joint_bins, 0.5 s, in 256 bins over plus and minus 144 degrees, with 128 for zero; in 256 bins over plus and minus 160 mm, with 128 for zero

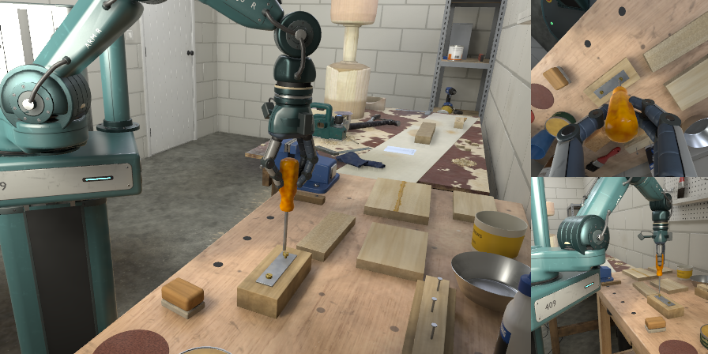R joints -23 -51 32 87 0 61 -27, 294 411 188, 0 0 -100, -18 98 0, 19, tips 0 -17 121, 10 18 122, -10 15 122. Torso joints 746. Camera 890 146 417, -88 33 -33, 34 94 3

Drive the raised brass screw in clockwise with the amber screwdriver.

131 125 129 125 128 129 81 10 128 128 128 128 128 128 128 128 128 128
